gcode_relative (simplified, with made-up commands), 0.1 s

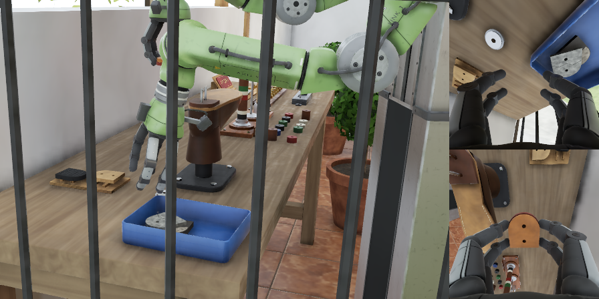R 433 -200 1047, 0 0 -100, 95 -32 0, 46, tips 18 -31 146, 18 31 146, -18 32 146, -18 -32 146. L 458 132 870, 27 -3 -96, -28 95 -11, 61, tips 19 39 147, 18 -39 147, -18 -38 147, -18 39 147. Base. Camera 375 1065 1195, -6 -96 -28, -100 5 4

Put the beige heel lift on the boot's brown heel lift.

T1 G91 G1 X-0.3 Y-0.1 Z0.1 A0.0 B0.0 C0.0 S31.4
T2 G91 G1 X12.3 Y-20.8 Z0.2 A0.8 B0.1 C-4.3 S62.1
